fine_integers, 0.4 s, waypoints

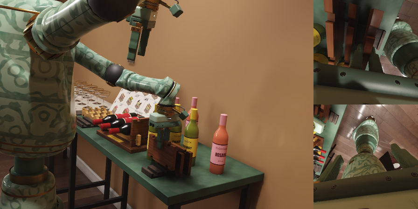R 277 -269 451, -9 12 -99, -48 -88 -7, 110. L 461 -68 113, 1 0 -100, -97 -25 -1, 14. Base. Camera 32 -1117 495, 34 92 -20, 94 -33 9
27733,-26911,45089,-29454,7422,1859,11000,46123,-6810,11286,-24828,19186,-54,1363,0,0,0

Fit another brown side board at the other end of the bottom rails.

27723,-26918,45088,-29456,7423,1854,11000,46113,-6583,16416,-24906,19094,10,0,5,5,-2
